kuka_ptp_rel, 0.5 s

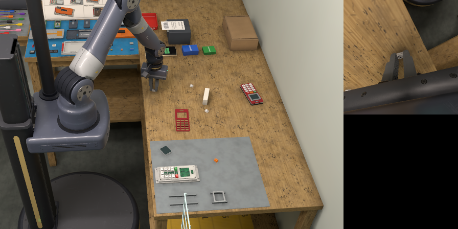R joints -39 47 99 1 34 143, 376 258 16, -1 0 -100, -97 26 1, 13. Torso joints 535. Base. Camera 223 -1339 1410, 11 71 -70, 99 -11 4

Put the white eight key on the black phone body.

PTP_REL {A1 1.01, A2 -2.82, A3 1.07, A4 -0.10, A5 1.81, A6 -2.92}
GRIP(9.7)
